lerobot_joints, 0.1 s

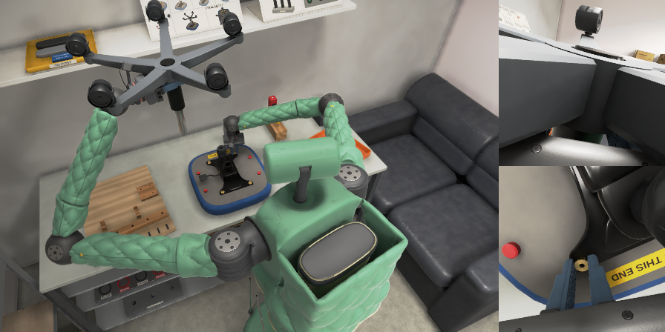R joints 84 40 -102 95 -97 74 -99, 816 -183 870, 0 0 -100, 41 91 0, 16. L joints 82 55 -32 120 143 -44 -19, 533 149 1635, -4 -100 7, -100 4 0, 49. Torso joints 728. Base. Camera -400 456 2251, 58 -35 -74, -54 -84 -3
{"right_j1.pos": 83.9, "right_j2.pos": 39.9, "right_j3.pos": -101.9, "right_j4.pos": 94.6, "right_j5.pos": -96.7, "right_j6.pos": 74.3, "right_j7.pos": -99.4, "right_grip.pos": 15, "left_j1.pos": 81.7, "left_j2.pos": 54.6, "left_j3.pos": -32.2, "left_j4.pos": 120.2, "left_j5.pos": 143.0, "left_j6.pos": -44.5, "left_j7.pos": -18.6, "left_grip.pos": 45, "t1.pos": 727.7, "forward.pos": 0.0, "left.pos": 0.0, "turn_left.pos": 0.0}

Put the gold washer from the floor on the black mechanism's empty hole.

{"right_j1.pos": 83.5, "right_j2.pos": 39.8, "right_j3.pos": -102.1, "right_j4.pos": 94.4, "right_j5.pos": -97.1, "right_j6.pos": 73.8, "right_j7.pos": -99.4, "right_grip.pos": 13, "left_j1.pos": 82.3, "left_j2.pos": 54.5, "left_j3.pos": -32.3, "left_j4.pos": 120.0, "left_j5.pos": 142.9, "left_j6.pos": -44.7, "left_j7.pos": -18.3, "left_grip.pos": 36, "t1.pos": 728.7, "forward.pos": 0.0, "left.pos": 0.0, "turn_left.pos": 0.0}
